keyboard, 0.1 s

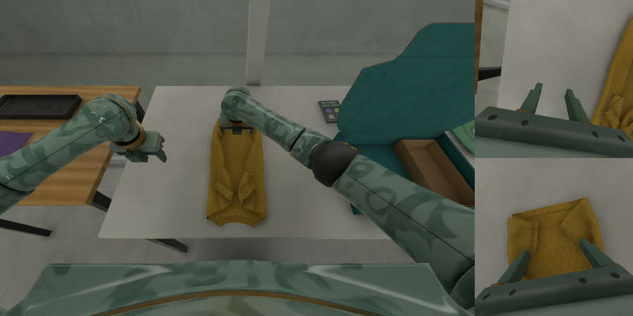R 0 533 466, 1 94 35, 100 0 -1, 96. L -252 462 296, -1 98 17, 100 1 1, 45. Base. Head 0 57. Camera 565, 0 84 54, 100 0 0

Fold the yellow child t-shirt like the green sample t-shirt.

R> f2 s1
